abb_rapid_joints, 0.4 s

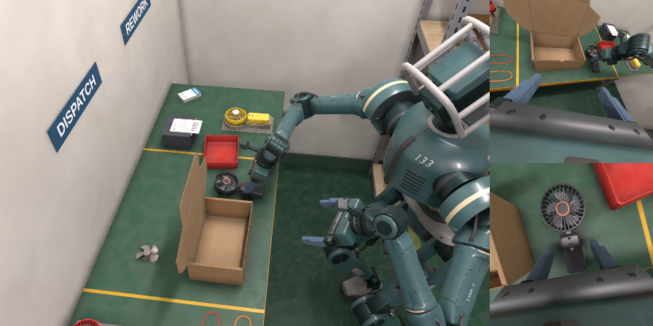R joints 53 46 -56 111 -136 99 77, 497 -251 64, 36 -19 -92, -45 -89 1, 70. L joints 48 41 -27 136 -113 85 28, 418 91 256, 52 -61 -60, -70 -71 12, 110. Torso joints 326. Base. Camera 762 640 1120, -19 -67 -72, -96 27 0
T_ROB_R: MoveAbsJ [53.2,46.1,-56.5,110.7,-135.5,98.9,76.7], vmax, fine, tool0;
T_ROB_R: g_MoveTo 70.2;
T_ROB_L: MoveAbsJ [48.4,40.8,-26.6,135.6,-112.5,84.6,28.0], vmax, fine, tool0;
T_ROB_L: g_MoveTo 110.0;
Set_torso [326.2];
Set_base [0.0,0.0,0.0];

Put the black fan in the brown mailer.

T_ROB_R: MoveAbsJ [49.6,45.8,-58.5,108.7,-139.2,94.1,77.3], vmax, fine, tool0;
T_ROB_R: g_MoveTo 62.0;
